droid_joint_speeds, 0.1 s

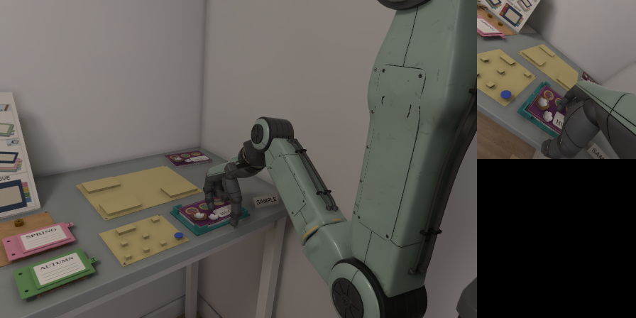R joints 14 -10 127 10 -82 -15, 478 -40 28, -2 0 -100, 100 6 -2, 47, tips 19 10 149, 19 101 149, 8 52 89, -13 49 80. Torso joints 685. Base. Camera -110 393 461, 72 -58 -37, -60 -80 8

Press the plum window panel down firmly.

[0.00, 0.00, 0.00, 0.00, 0.00, 0.00, 0.59, 0.000, 0.000, 0.000, 0.000, 0.000, 0.000, 0.000, 0.000, 0.000, 0.000, 0.000, 0.000, 0.000, 0.000, 0.000, 0.00]
